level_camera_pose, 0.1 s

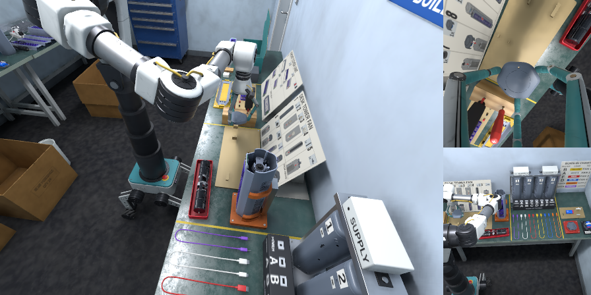R 101 583 725, 1 100 0, -99 1 12, 84, tips 0 -46 199, 43 26 199, -43 25 199. Base. Camera 754, 3 74 68, 100 -4 0
R525646431501600500401501512084t500500500i500500500m500500500 B500500500

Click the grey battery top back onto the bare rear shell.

R525634418500600500401500511069t500520497i471483495m530484494
